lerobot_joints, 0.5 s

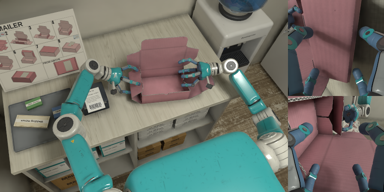R joints 29 39 -7 95 111 -64 -15, 513 -189 970, 26 95 -16, 68 -6 73, 93, tips 0 -53 123, 53 0 123, 0 53 123, -53 0 124. L joints 78 31 -65 50 134 -72 -35, 571 33 938, -18 -81 -56, -60 55 -59, 93, tips 0 53 123, 53 0 123, 0 -54 123, -53 0 123. Torso joints 391. Base. Camera -70 240 1901, 48 -20 -85, -35 -94 2
{"right_j1.pos": 28.5, "right_j2.pos": 39.2, "right_j3.pos": -7.3, "right_j4.pos": 95.4, "right_j5.pos": 110.8, "right_j6.pos": -63.9, "right_j7.pos": -15.4, "right_grip.pos": 74, "right_thumb_x.pos": 0.0, "right_thumb_y.pos": -53.3, "right_thumb_z.pos": 123.2, "right_index_x.pos": 53.0, "right_index_y.pos": 0.0, "right_index_z.pos": 123.1, "right_middle_x.pos": 0.0, "right_middle_y.pos": 53.0, "right_middle_z.pos": 123.1, "right_ring_x.pos": -53.0, "right_ring_y.pos": 0.0, "right_ring_z.pos": 123.8, "left_j1.pos": 78.3, "left_j2.pos": 30.6, "left_j3.pos": -64.6, "left_j4.pos": 49.8, "left_j5.pos": 134.0, "left_j6.pos": -72.0, "left_j7.pos": -35.4, "left_grip.pos": 74, "left_thumb_x.pos": 0.0, "left_thumb_y.pos": 53.1, "left_thumb_z.pos": 123.3, "left_index_x.pos": 52.8, "left_index_y.pos": 0.0, "left_index_z.pos": 123.2, "left_middle_x.pos": 0.0, "left_middle_y.pos": -53.5, "left_middle_z.pos": 123.3, "left_ring_x.pos": -53.0, "left_ring_y.pos": 0.0, "left_ring_z.pos": 123.0, "t1.pos": 391.3, "forward.pos": 0.0, "left.pos": 0.0, "turn_left.pos": 0.0}

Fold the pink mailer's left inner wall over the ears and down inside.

{"right_j1.pos": 28.2, "right_j2.pos": 38.7, "right_j3.pos": -7.5, "right_j4.pos": 94.4, "right_j5.pos": 110.7, "right_j6.pos": -64.2, "right_j7.pos": -16.2, "right_grip.pos": 77, "right_thumb_x.pos": 0.0, "right_thumb_y.pos": -56.9, "right_thumb_z.pos": 122.7, "right_index_x.pos": 52.9, "right_index_y.pos": 0.0, "right_index_z.pos": 122.7, "right_middle_x.pos": 0.0, "right_middle_y.pos": 53.2, "right_middle_z.pos": 122.6, "right_ring_x.pos": -62.8, "right_ring_y.pos": 0.0, "right_ring_z.pos": 122.1, "left_j1.pos": 86.3, "left_j2.pos": 26.2, "left_j3.pos": -71.5, "left_j4.pos": 52.4, "left_j5.pos": 125.2, "left_j6.pos": -69.1, "left_j7.pos": -23.4, "left_grip.pos": 74, "left_thumb_x.pos": 0.0, "left_thumb_y.pos": 53.0, "left_thumb_z.pos": 123.4, "left_index_x.pos": 52.2, "left_index_y.pos": 0.0, "left_index_z.pos": 124.0, "left_middle_x.pos": 0.0, "left_middle_y.pos": -53.2, "left_middle_z.pos": 123.3, "left_ring_x.pos": -53.1, "left_ring_y.pos": 0.0, "left_ring_z.pos": 122.9, "t1.pos": 391.0, "forward.pos": -0.1, "left.pos": 0.0, "turn_left.pos": 0.0}
